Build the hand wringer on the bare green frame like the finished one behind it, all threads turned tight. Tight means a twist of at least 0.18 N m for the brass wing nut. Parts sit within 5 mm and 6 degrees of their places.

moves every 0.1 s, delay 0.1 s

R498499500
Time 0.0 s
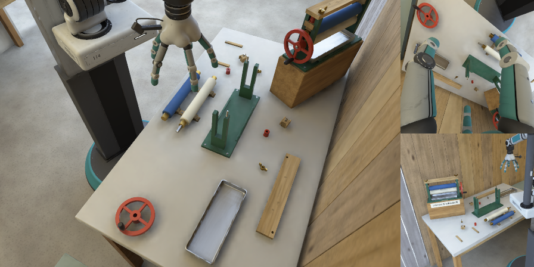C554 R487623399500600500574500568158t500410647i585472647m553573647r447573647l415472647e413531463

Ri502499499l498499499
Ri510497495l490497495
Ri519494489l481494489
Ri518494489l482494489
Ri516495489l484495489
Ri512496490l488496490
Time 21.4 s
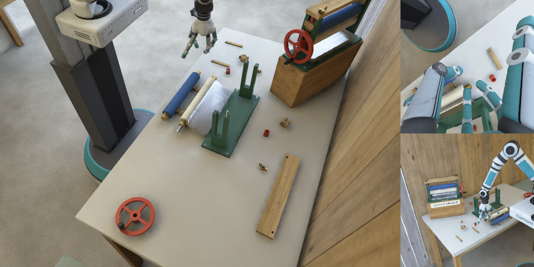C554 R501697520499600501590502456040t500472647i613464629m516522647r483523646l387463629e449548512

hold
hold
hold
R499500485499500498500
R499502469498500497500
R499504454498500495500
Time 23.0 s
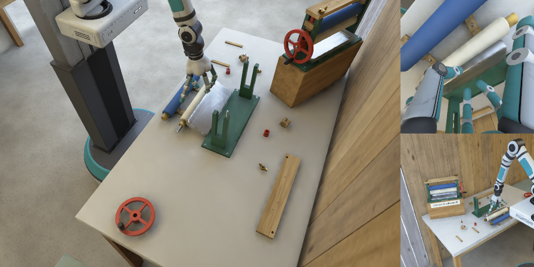C554 R502704458521597491588477458040t500472647i613464629m516522647r483523646l387463629e448551480

hold
R498500499499500500500
hold
hold
R499507500
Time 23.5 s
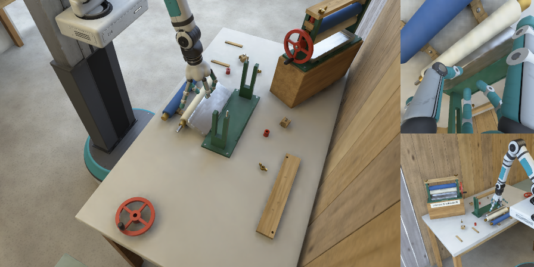C554 R502704454522597490587476458040t500472647i613464629m516522647r483523646l387463629e448552480

R500515500500501500500
R501519499
R502518498
R504513497
R504507497
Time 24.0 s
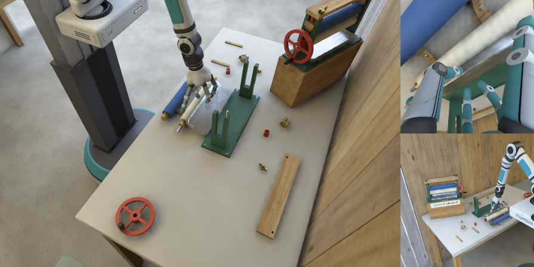C554 R503712454522597489587476457040t500472647i613464629m516522647r483523646l387463629e454558477

R504503498
R502501498
R501500499
R501500499
hold
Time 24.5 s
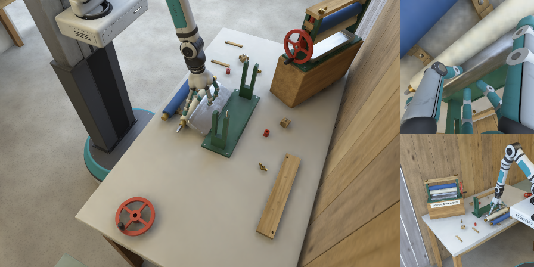C554 R505714453522597489587476457040t500471647i613464629m516522647r483523646l387463629e455559477

R500500499499500499500
hold
hold
hold
R501500498t500502499
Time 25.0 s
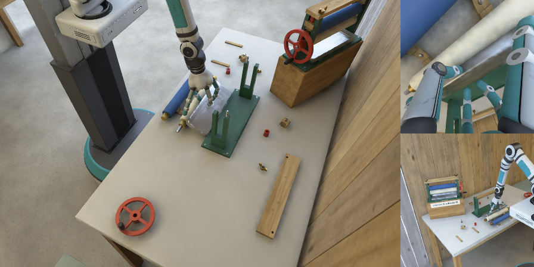C554 R505714453522597489587476457040t500471647i613464629m516522647r483523646l387463629e455559477

R502500498
R503500498
R503500497
R504499497500500500500t500504499
R504497497
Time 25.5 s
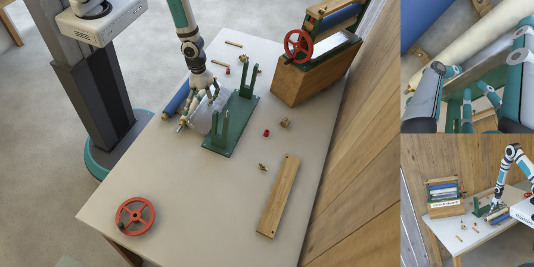C554 R505714453521597489587476457041t500470647i613464629m516522647r483523646l387463629e455559477

R504495496501500500500
R504494495t500507498
R504496496
Rt500508498
Rt500509498
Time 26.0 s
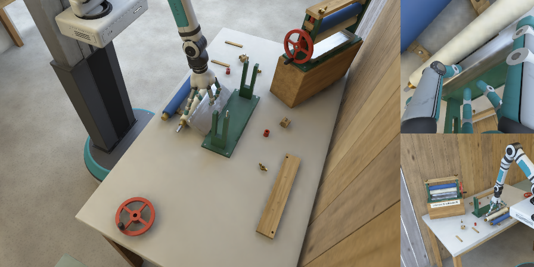C554 R506712452520598490587478457042t500469648i613464629m516522647r483523646l387463629e454559477

Rt500510498
R502499497t500510497
R502498495t500510497
R502498492499499500500t500510496
R502497490
R502497490500500499500t500510496
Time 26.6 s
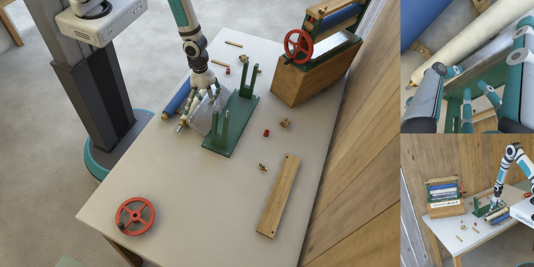C554 R506711451518598491588480457040t500471647i613464629m516522647r483523646l387463629e454558476

R503497490
R503496489500500499500
R505495489499500500500
R506495490500500500500
R509495492500499500500
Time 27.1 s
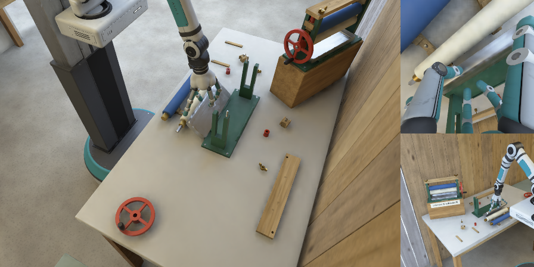C554 R506709448516598492588482456040t500472647i613464629m516522647r483523646l387463629e453558475

R511494492500499500500
R512494492500500501500
R513494492
R513496492500500500500t500510496
R513497493t500511496
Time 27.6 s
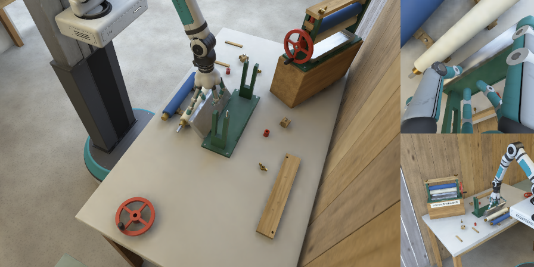C554 R510704446512599494589487456040t500471647i613464629m516522647r483523646l387463629e453558475

R509500494499500499500
Rt500510497
hold
hold
R505503496t500507499
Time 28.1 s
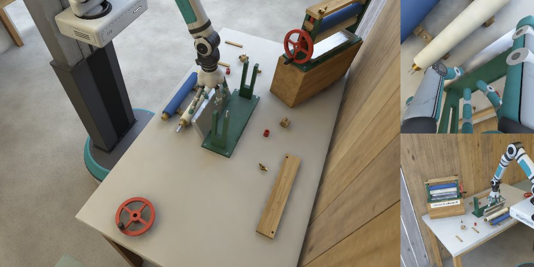C554 R511703445511599495589488456038t500475645i613464629m516522647r483523646l387463629e453558475

R505501494499500498500t500506499
R508499493500500499500t500505499
R510498491500500500500t500503499
R512498491500499501500t500501500
R513499491500499501500t500498501
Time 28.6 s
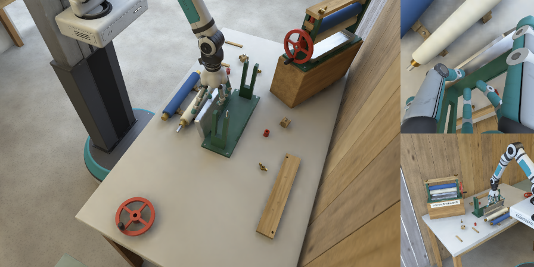C554 R515701443509600496589490456035t500479644i613464629m516522647r483523646l387463629e453559474

R513500492501500502500t500496502
R512500492501500502500t500494503
R510501493501500501500t500493504
R507502495500500501500t500492504
Rt500491504
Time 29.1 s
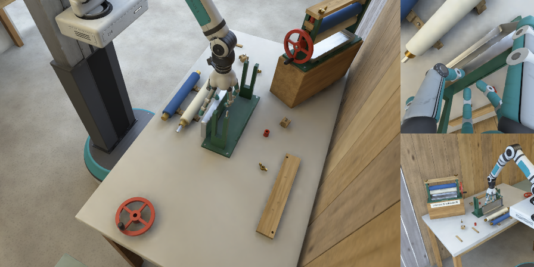C554 R522699440505600498590495456036t500477645i613464629m516522647r483523646l387463629e456563473

Rt500491504
Rt500491504
Rt500492504
hold
Rt500494503
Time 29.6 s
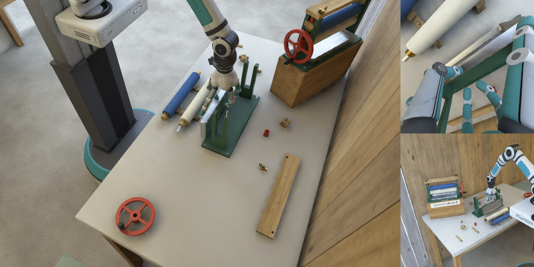C554 R522699440504600497590495456040t500471647i613464629m516522647r483523646l387463629e457563473

R499505499
hold
R501505498t500497501
R505504497500500499500
R508504496t500498500
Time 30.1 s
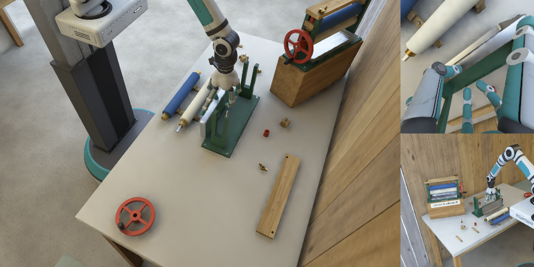C554 R523698439504600498590496456042t500469648i613464629m516522647r483523646l387463629e457564473

R509504495500500500500t500499500
R508504495t500499501
R507504495500500500500t500499501
R505503497
R504502497500500500500
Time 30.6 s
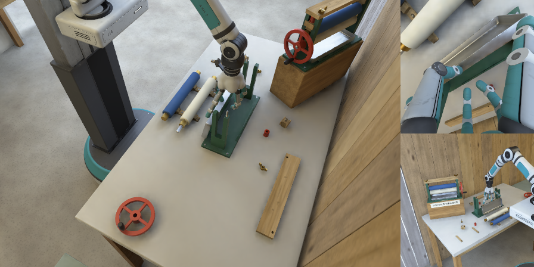C554 R528699437502600499590498456040t500472647i613464629m516522647r483523646l387463629e460567472

R502501498500500500500t500498501
R500499499t500499501
R499497500
R499495500
R499493500
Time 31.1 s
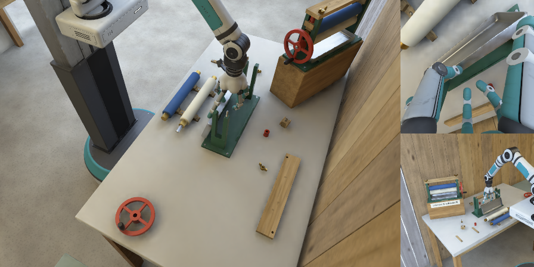C554 R529699436502600499590498456041t500471648i613464629m516522647r483523646l387463629e460568472

R499490499500500499500t500501499
R499491499
hold
R499498500
hold
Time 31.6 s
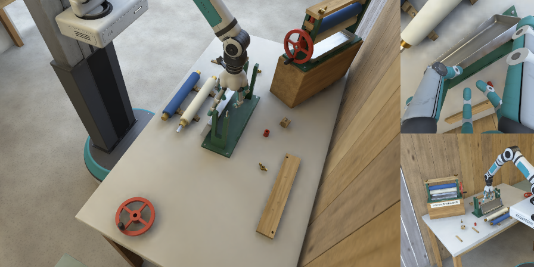C554 R529696436502600499590497456040t500472647i613464629m516522647r483523646l387463629e459566472

hold
hold
hold
hold
hold
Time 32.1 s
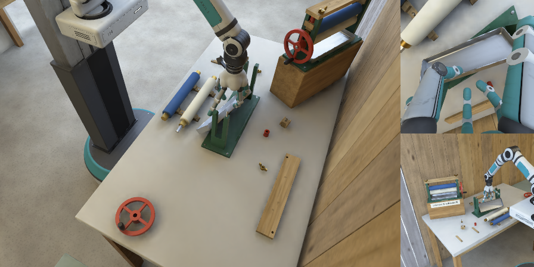C554 R529696436502600499590497456040t500472647i613464629m516522647r483523646l387463629e459566472

hold
hold
hold
hold
hold
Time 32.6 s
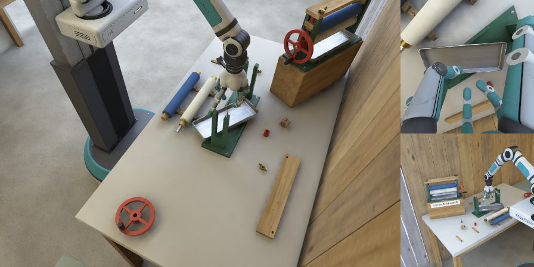C554 R529696436502600499590497456040t500472647i613464629m516522647r483523646l387463629e459566472

R497496501497500494500t500502500m499498500r501499500
R494493503494500488500t500505500m497496500r503497500
R490488505491500482500
R489487506489500480500t500501500m499499500r500499500
R490489505491501484500t500505498i499500501m497496498r502496498l502501501
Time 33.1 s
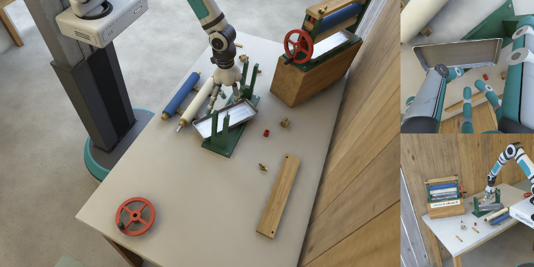C554 R527692438525596487586472458032t500476647i613464629m514519647r486520646l387463629e451555476

R493493504495500490500t500501500i500500499m500499500r500499500l500500499
R495496503497500493500t500502499m499498499l499500500
R494496502497500494500t500505498i499500501m497496498r503497499l501500502
R494495503497500494500t500499501i504499496m501501501r501499501l499500500
R495495506498500494500t500498501i504499496m501502501
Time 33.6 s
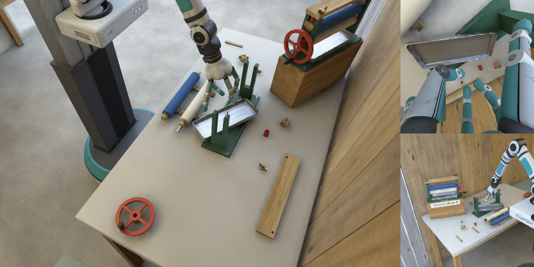C554 R524689439539590480581456460024t500481645i610464632m512516645r487518646l388464630e446550479

R496496506498500493500i503499497r499501501
R493498502496500493500i503499497
R489504502493501490500
R487510505491501486500
R488514507490500482500i502499498
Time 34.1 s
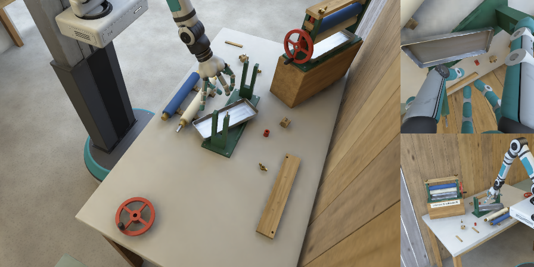C554 R521690441553580471571439465030t500477646i612464630m513519646r487519647l387464629e445550480

R490514507490500480500
R491514505489500478500
R492515504489500477500i500500499
R492516504489500478500
R493513504490500482500
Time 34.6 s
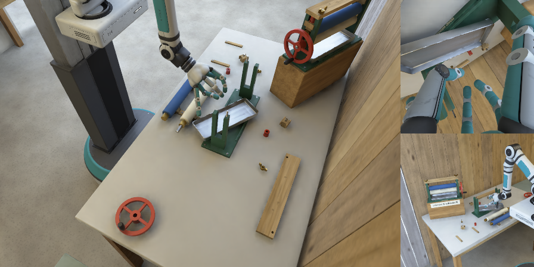C554 R517697444578548459543412479030t500477646i611464631m513519647r486519647l387464629e460566474

R495509502493500486500i503499497
R498504501496500491500i504499496
Ri504499496
Ri504499496
hold
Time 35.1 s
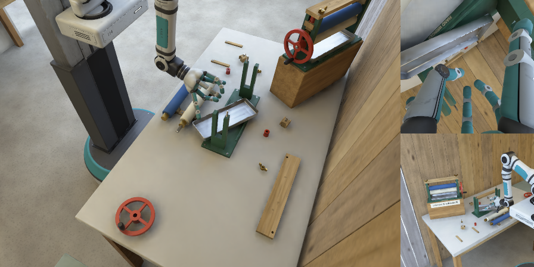C554 R517700445583534456530406485030t500477646i611464631m513519647r486519647l387464629e466577471

Ri504499496
hold
Ri504499496
R499498499
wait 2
Ri503499497
hold
R500500499503501502500t500496500m502503500r498503500
R502501497508502506500t500493500i502499498m504506500r496506500
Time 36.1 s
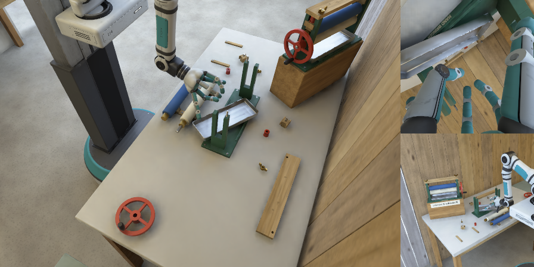C554 R517700445583534456531406485030t500477646i612464630m513519647r486519647l387464629e465576472

R505503495513503511500t500490500m506508500r494508500
R506504492518505515500t500489500i501499499m507509500r493510500
R508505491521507518500t500489500m507510500r493510500
R508505490522508520500t500489500m507510500r493510500
R509506490521509521500t500489500m508510500r493510500
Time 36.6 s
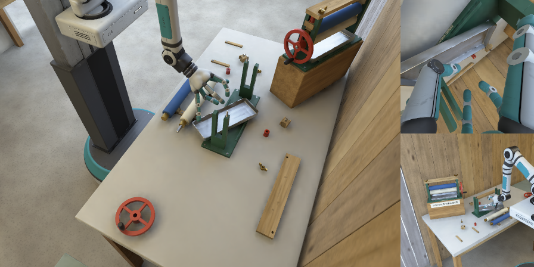C554 R520703442567564464549424456059t500462647i613463629m522530646r478530647l387464629e457562474

R509506490521509521500t500488500m508510500r493510500
R507505492518509519500t500488500m508510500r493510500
R504503495512507514500t500488500m507510500r493510500
R503503497509505510500t500489500m507510500r492510500
R502502496507504509500t500489500m507510500r492510500
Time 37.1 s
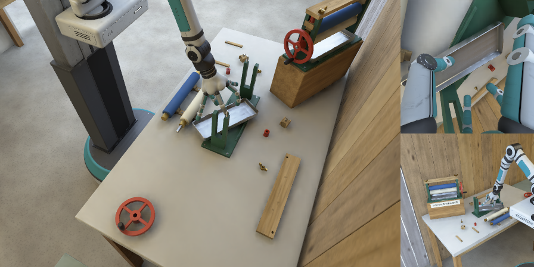C554 R524707438539590479559459430094t500444647i613463629m532544647r468544647l387464629e455561473

R502502495507505510500t500489500m507510500r492510500
R503503495508506512500t500489500m507510500r493510500
R507505493511508516500t500492500
R508506492512510518500
R507506493511509517500
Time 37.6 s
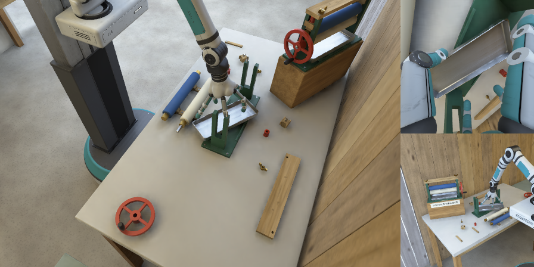C554 R526709435515599492556485419126t500429647i613463629m542557647r458557647l387464629e461570470

R503503495507506512500
R500501498503503506500
hold
hold
R499499500
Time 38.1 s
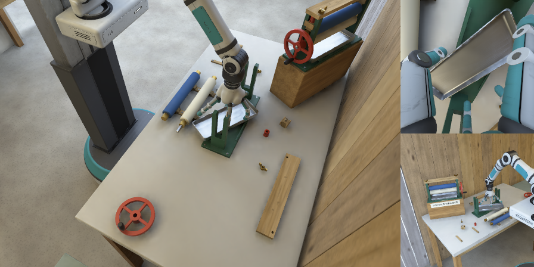C554 R527711434500600500551500414128t500428647i613463629m542558647r458558647l387464629e464576468

R499505500500499499500t500502500m499498500r501498500
R498516501500498499500t500505500i499500501m498498500
R498525501500497500500t500502500m499500500r500500499
R499526500t500504500m498498500r502498500
R499519500t500500501r501499500
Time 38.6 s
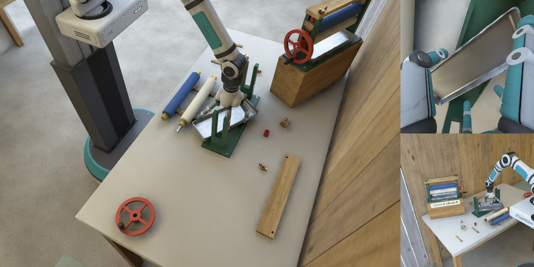C554 R527718434500600500553500415123t500431647i613463629m541557647r459557647l387464629e466582467

R499508500t500506500i498501502m496494500r504494500l502500502
Rt500499500i500500499m499498500r501498500l500500499
Rt500501499i500500499m499498500r501498500l500500499
Rt500505500i499501501m497495500r503496500l501500501
Rt500511500i496502504m494491500r506492500l505501504
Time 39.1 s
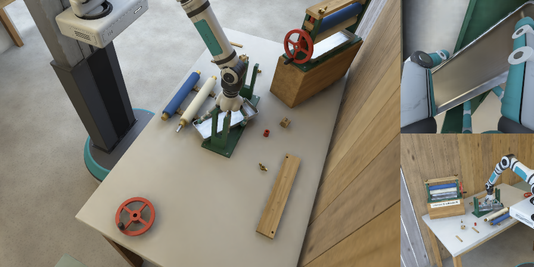C554 R527722434500600500553500415116t500434647i611464630m538553647r461553647l388464630e467583466

Rt500499500i501500499m500499500r501500500l499500500
Rt500498500m500499500r501500500
Rt500503500i502499499m497496500r502496500l498500499
Rt500511499i497501503m493491499r506491499l503501503
Rt500515499i494502505m491489499r508488499l507502506
